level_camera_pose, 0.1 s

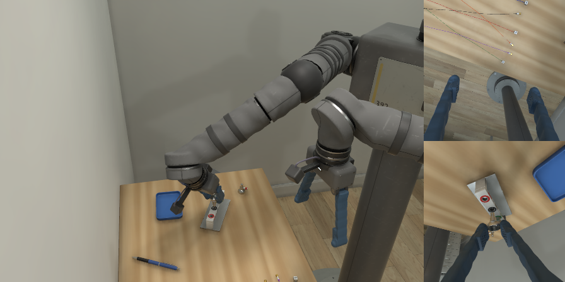R -1 756 865, 29 82 50, -87 1 49, 22. L 224 598 609, 0 100 0, -37 0 93, 124. Camera 1648, 0 55 84, 100 1 0
R500689466529582550413501549022 L556649402500600500463500593124

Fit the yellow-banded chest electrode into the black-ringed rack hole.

R500690466529582550413502549013
